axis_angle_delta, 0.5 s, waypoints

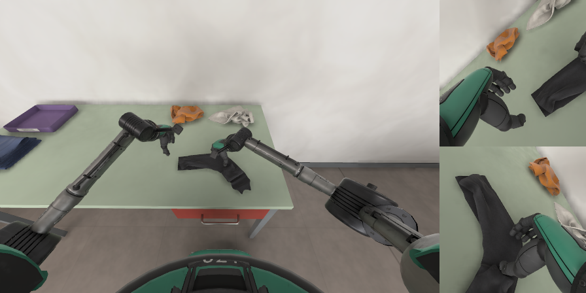R 512 -3 837, -5 -3 -100, 80 60 -6, 55, tips 15 12 124, 21 82 126, 4 82 125, -13 82 121, -28 84 110. L 500 206 938, -1 0 -100, -100 0 1, 52, tips 15 -13 124, 21 -80 125, 4 -81 125, -13 -81 121, -28 -83 110. Base. Head 0 46. Camera 100 0 1389, 66 0 -75, 0 -100 0

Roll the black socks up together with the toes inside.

right position: -2.0 -2.0 3.0; rotation: 0.60 -0.80 -0.01 6.5; gripper: 3.8; thumb: 0.0 0.9 0.0; index: 0.0 -0.9 0.0; middle: 0.0 -0.9 0.0; ring: 0.0 -0.9 0.0; little: 0.1 -0.8 -0.1
left position: -0.1 0.1 0.1; rotation: -0.21 -0.84 0.50 0.2; gripper: 5.2; thumb: 0.0 0.1 0.0; index: 0.0 0.0 0.0; middle: 0.0 0.0 0.0; ring: -0.1 0.0 0.0; little: 0.0 0.0 0.0
base: 0.0 0.0 0.0
head: 0.1 0.0
